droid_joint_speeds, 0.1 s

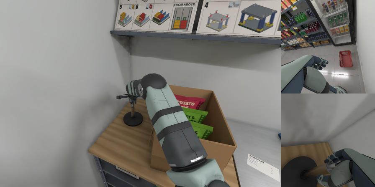R joints 125 23 -12 68 15 -19 9, 609 -510 1056, -2 1 -100, 71 -71 -2, 30, tips 13 19 104, 18 63 105, 3 60 105, -11 59 103. L joints 160 -12 -77 79 64 -95 20, 201 475 1459, 36 5 -93, 83 -47 30, 81, tips 13 10 103, 18 -89 104, 3 -89 105, -11 -90 102. Torso joints 821. Base. Head -47 33. Camera 115 -66 1575, 57 -61 -54, -73 -68 0

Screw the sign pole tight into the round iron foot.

[0.09, 0.18, -0.11, 0.04, -0.53, 0.05, -0.61, 1.00, 0.006, 0.087, -0.041, -0.005, -0.046, -0.016, 0.005, -0.026, -0.011, 0.000, 0.000, 0.000, 0.00, 0.00, 0.00, 0.00, 0.00, 0.00, 0.00, 0.00, 0.000, 0.000, 0.000, 0.000, 0.000, 0.000, 0.000, 0.000, 0.000, 0.000, 0.000, 0.000, 0.000, 0.000, 0.000, 0.00, 0.00, 0.00]
